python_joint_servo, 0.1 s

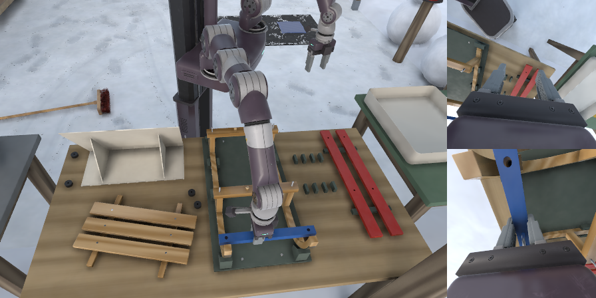R joints 52 88 -20 67 0 45 -83, 389 -614 162, 0 0 -100, -51 86 0, 27. L joints -10 -5 55 95 0 35 -36, 374 136 329, 1 0 -100, 72 69 1, 64. Torso joints 856. Base. Camera 431 -1029 994, -25 62 -74, 91 40 3
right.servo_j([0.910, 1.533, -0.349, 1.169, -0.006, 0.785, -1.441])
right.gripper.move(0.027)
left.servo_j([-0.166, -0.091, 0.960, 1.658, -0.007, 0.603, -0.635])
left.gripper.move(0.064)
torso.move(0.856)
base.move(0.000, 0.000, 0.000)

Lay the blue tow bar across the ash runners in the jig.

right.servo_j([0.910, 1.543, -0.344, 1.164, -0.004, 0.776, -1.442])
right.gripper.move(0.017)
